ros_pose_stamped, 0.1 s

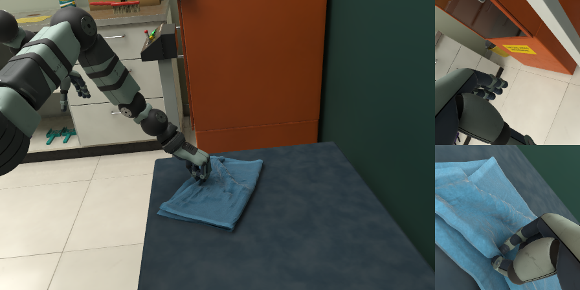R 474 -403 17, 1 -3 -100, 9 -100 3, 0, tips 14 32 102, 14 49 103, 5 36 57, -8 34 51. L 465 -58 227, 0 0 -100, -100 0 0, 81, tips 13 10 103, 18 -89 104, 3 -89 105, -11 -90 102. Camera -308 -758 581, 82 31 -48, 32 -94 -7
right_pose: {position: {x: 0.4737, y: -0.4025, z: 0.0173}, orientation: {x: 0.999, y: 0.046, z: 0.004, w: 0.016}}
right_gripper: {position: 0.0000}
right_thumb: {thumb_x: 0.0136, thumb_y: 0.0324, thumb_z: 0.1024}
right_index: {index_x: 0.0136, index_y: 0.0486, index_z: 0.1034}
right_middle: {middle_x: 0.0053, middle_y: 0.0362, middle_z: 0.0567}
right_ring: {ring_x: -0.0085, ring_y: 0.0340, ring_z: 0.0510}
left_pose: {position: {x: 0.4646, y: -0.0584, z: 0.2271}, orientation: {x: -0.707, y: 0.707, z: 0.001, w: 0.000}}
left_gripper: {position: 0.0806}
left_thumb: {thumb_x: 0.0126, thumb_y: 0.0103, thumb_z: 0.1033}
left_index: {index_x: 0.0178, index_y: -0.0890, index_z: 0.1043}
left_middle: {middle_x: 0.0034, middle_y: -0.0895, middle_z: 0.1053}
left_ring: {ring_x: -0.0106, ring_y: -0.0901, ring_z: 0.1021}

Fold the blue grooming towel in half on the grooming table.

right_pose: {position: {x: 0.4736, y: -0.4031, z: 0.0182}, orientation: {x: 0.999, y: 0.046, z: 0.004, w: 0.016}}
right_thumb: {thumb_x: 0.0139, thumb_y: 0.0383, thumb_z: 0.1004}
right_index: {index_x: 0.0146, index_y: 0.0416, index_z: 0.1014}
right_middle: {middle_x: 0.0053, middle_y: 0.0362, middle_z: 0.0545}
right_ring: {ring_x: -0.0085, ring_y: 0.0340, ring_z: 0.0496}
left_pose: {position: {x: 0.4648, y: -0.0584, z: 0.2270}, orientation: {x: -0.707, y: 0.707, z: 0.001, w: 0.000}}
